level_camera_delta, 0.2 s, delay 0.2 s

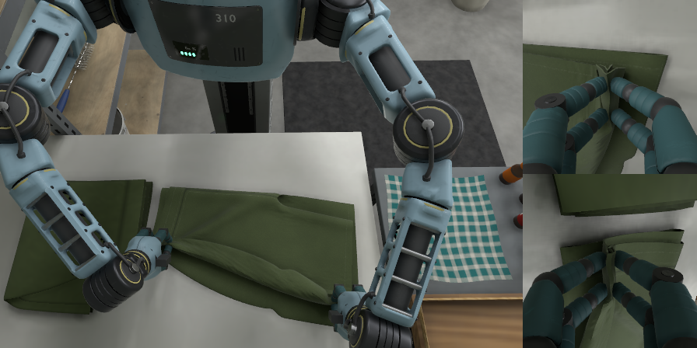R -232 747 163, 2 88 48, 3 -48 88, 2, tips 18 -9 130, 19 8 132, -19 8 132, -19 -9 131. L 168 741 37, 2 96 26, -4 27 -96, 0, tips 18 7 132, 19 -9 132, -19 -8 132, -19 9 131. Base. Camera 790, 0 91 41, 100 0 0

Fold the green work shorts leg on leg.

R502484509499500500498t500528482i500457464m500459465r500541467 L504468515497500500500t501469479i500542465m500543464r500459466 B500500500
